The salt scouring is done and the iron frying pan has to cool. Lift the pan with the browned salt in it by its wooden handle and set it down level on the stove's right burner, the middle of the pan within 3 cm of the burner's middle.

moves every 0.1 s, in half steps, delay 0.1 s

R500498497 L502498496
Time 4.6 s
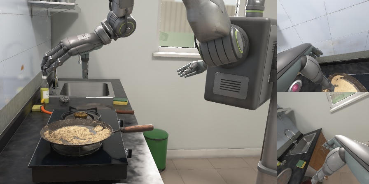C514 R573577714416553492495507600114t518487647i525624648m505625649r485625645l467623622e698547656 L439542483466592521587521545114t518513647i525376648m505376649r485375645l467377622e497434432

R500492497 L502494496
R500480497e497488500 L500484497e499482506
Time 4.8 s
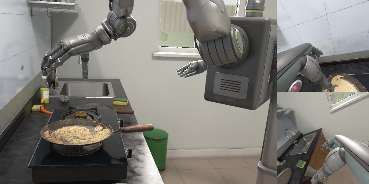C514 R573577714416553492495507600114t518487647i525624648m505625649r485625645l467623622e698548656 L439542483466592521587521545114t518513647i525376648m505376649r485375645l467377622e497434432

R502464496e497470500 L500466497e498466507
R502448496e498454501 L500448497e500452503
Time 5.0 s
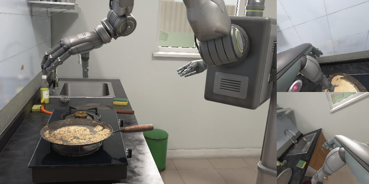C514 R573575714416553492495508600114t518487647i525624648m505625649r485625645l467623622e698547656 L439541483466592521587521545114t518513647i525376648m505376649r485375645l467377622e497433432

R502438496e500444503 L502440496e505448493
R502440496e497448503 L501442494e503450497
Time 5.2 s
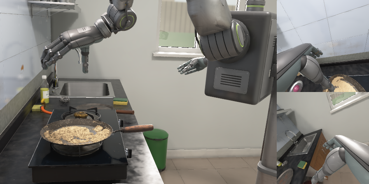C514 R573571714416553492495507600114t518487647i525624648m505625649r485625645l467623622e698542656 L439536483466592521587521545114t518513647i525376648m505376649r485375645l467377622e497429432

R500442497e497450503 L501446494e501448502
R500446497e497454500 L499448496e499448506
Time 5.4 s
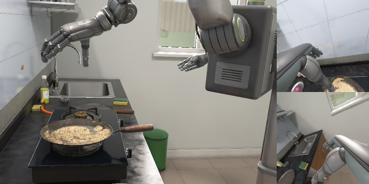C514 R573565714416553492495507600114t518487647i525624648m505625649r485625645l467623622e698537656 L439531483466592521587521545114t518513647i525376648m505376649r485375645l467377622e498425430

R502446499e497454500 L500448497e499448506
R502448499e497454500 L500448497e499448506
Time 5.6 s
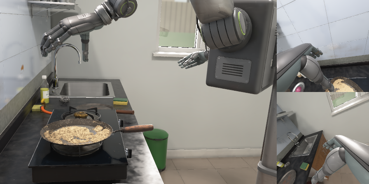C514 R573561714416553492495507600114t518487647i525624648m505625649r485625645l467623622e698532656 L439526483466592521587521545114t518513647i525376648m505376649r485375645l467377622e498421430

R502448496e497456500 L502450496e498448507
R502454496e496462498 L502456496e496448514
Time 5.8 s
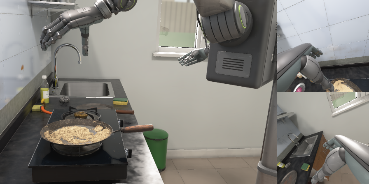C514 R573556714416553492495507600114t518487647i525624648m505625649r485625645l467623622e698527656 L439521483466592521587521545114t518513647i525376648m505376649r485375645l467377622e498416430

R502466496e496476495 L502468496e490452523
R500482497 Le491470520
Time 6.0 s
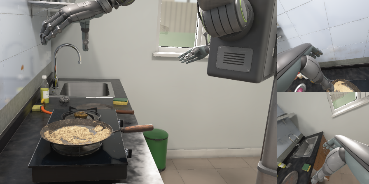C514 R573552714416553492495507600114t518487647i525624648m505625649r485625645l467623622e698523656 L439518483466592521587521545114t518513647i525376648m505376649r485375645l467377622e498412430

L500494497
R500496497
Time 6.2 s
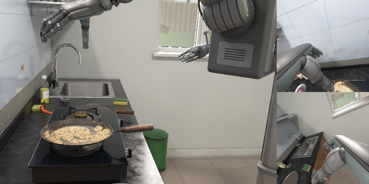C514 R573551714416553492495507600114t518487647i525624648m505625649r485625645l467623622e698522656 L439517483466592521587521545114t518513647i525376648m505376649r485375645l467377622e497408432

hold
hold
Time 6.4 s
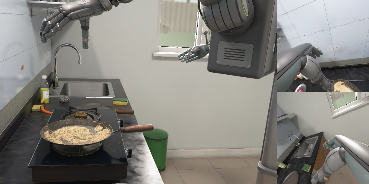C514 R573551714416553492495508600114t518487647i525624648m505625649r485625645l467623622e698522656 L439517483466592521587521545114t518513647i525376648m505376649r485375645l467377622e497408433

hold
Lt502499500i500499500
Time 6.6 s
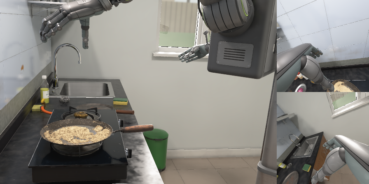C514 R573551714416553492495507600114t518487647i525624648m505625649r485625645l467623622e698521656 L439516483466592521587521545114t518513647i525376648m505376649r485375645l467377622e497408432

Lt528482503i501489495m500494499r500498500
Lt561447492i503477489m500480496r499488496l498497498
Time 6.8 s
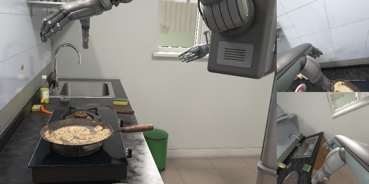C514 R573551714416553492495507600114t518487647i525624648m505625649r485625645l467623622e698521656 L439516483466592521587521545114t520511647i525376648m505375649r485375645l467377622e497408432

Lt567414470i505460474m500461487r497475489l495493496
Lt533398448i505465474m500454477r496470484l490484488
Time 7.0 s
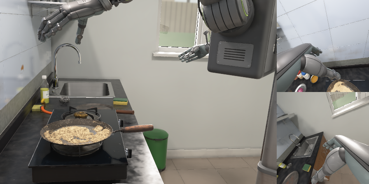C514 R573551714416553492495507600114t518487647i525624648m505625649r485625645l467623622e698521656 L439516483466592521587521545101t566480646i527361642m505361647r484367642l466377622e497408432

Lt487414449m501467480r496473482l488479480
Lm501483486r497483488
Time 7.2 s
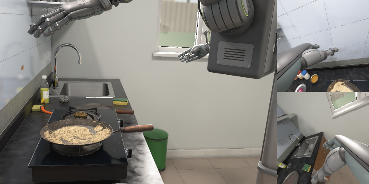C514 R573551714416553492495507600114t518487647i525624648m505625649r485625645l467623622e698521656 L439516483466592521587521545060t592411610i530338625m505328631r482345631l459366615e497408432

L502498496t485483490i501495494m500497496r498488490l496496495
Lt496497499i500509505m500504503r499495495l499499499
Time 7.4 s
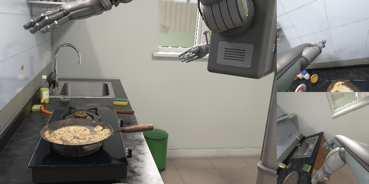C514 R573551714416553492495507600114t518487647i525624648m505625649r485625645l467623622e698521656 L439516483466592521587521545034t571380590i531336623m505320624r480334623l454358607e497408432

Lt502503503i498536512m500531517r501514508l500505503
Lt503504503i497559506m500558516r503545517l504523510
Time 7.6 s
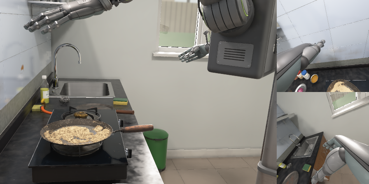C514 R573551714416553492495507600114t518487647i525624648m505625649r485625645l467623622e698521656 L439516483466592521587521545029t571380591i530342628m505324627r479331620l454359608e497408432

Lt504505503i498551496m500559505r504562508l507546508
Lt506504501i499530490m500542494r503549497l507548497
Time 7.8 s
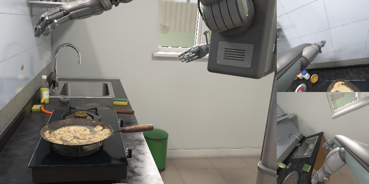C514 R573551714416553492495507600114t518487647i525624648m505625649r485625645l467623622e698521656 L439516483466592521587521545000t573383593i528385634m505367642r482364635l456375617e497408432

Lt504502500m500521494r502531490l504530492
Lt502502501i500504497m500510497r501513494
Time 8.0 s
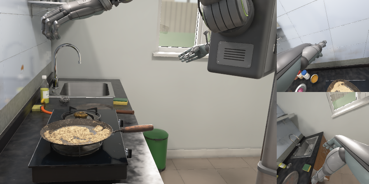C514 R573551714416553492495507600114t518487647i525624648m505625649r485625645l467623622e698521656 L439516483466592521587521545000t576385594i528402627m505392636r484397630l462410614e497408432

Lm500506497l500505497
hold
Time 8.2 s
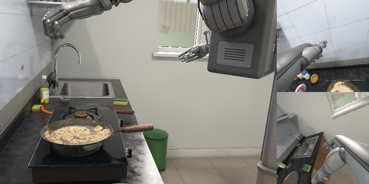C514 R573551714416553492495507600114t518487647i525624648m505625649r485625645l467623622e698521656 L439516483466592521587521545000t577386594i528404625m505398634r484406626l462415611e497408432

Ll500502498
L501502494503498500500
L501504494506496498500
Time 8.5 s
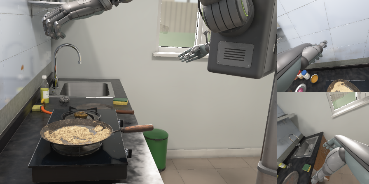C514 R573551714416553492495507600114t518487647i525624648m505625649r485625645l467623622e698521656 L439516483466592521587521545000t576386595i528404625m505400632r484406626l462418609e497408432

L502506493509494498500
L502508490510492497500
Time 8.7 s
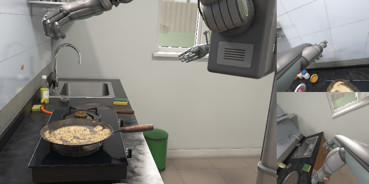C514 R573551714416553492495507600114t518487647i525624648m505625649r485625645l467623622e698521656 L439517483466592522586520546000t576386595i528404625m505400632r484406626l462418608e497408432

L502510490513490494500
L503514488516488495500
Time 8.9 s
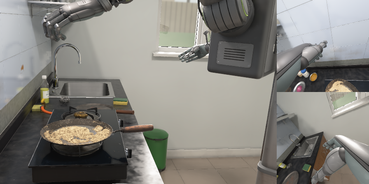C514 R573551714416553492495507600114t518487647i525624648m505625649r485625645l467623622e698521656 L439517482467591524585518549000t576386595i528404625m505400632r484406626l462418608e496409431

L503514488519486495500
L504518486521484494500
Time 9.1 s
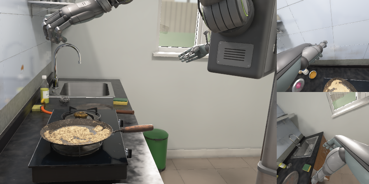C514 R573551714416553492495507600114t518487647i525624648m505625649r485625645l467623622e698521656 L439518482467591526584515552000t576386595i528404625m505400632r484406626l462418608e496411428

L504520486524482491500
L504524486525480490500
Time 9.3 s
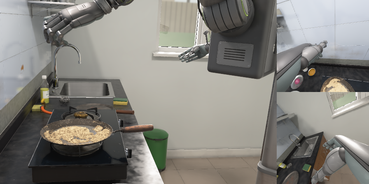C514 R573551714416553492495507600114t518487647i525624648m505625649r485625645l467623622e698521656 L440520481467589531581510557000t576386595i528404625m505400632r484406626l462418608e495413425

L506524485528478490500
L506526485530474489500
